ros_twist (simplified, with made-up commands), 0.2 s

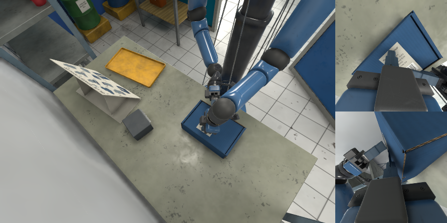R 436 76 97, 86 47 -21, -26 4 -97, 0. L 531 76 98, 8 -18 -98, -87 -49 1, 0. Base. Camera 779 145 820, -29 -33 -90, -56 82 -13

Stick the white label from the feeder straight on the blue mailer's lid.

right_twist: {linear: {x: 0.000, y: 0.000, z: 0.000}, angular: {x: 0.00, y: 0.00, z: 0.00}}
right_gripper: {position: 0.000}
left_twist: {linear: {x: 0.001, y: 0.000, z: -0.004}, angular: {x: 0.00, y: 0.00, z: 0.00}}
left_gripper: {position: 0.000}
cmd_vel: {linear: {x: 0.000, y: 0.000}, angular: {z: 0.00}}
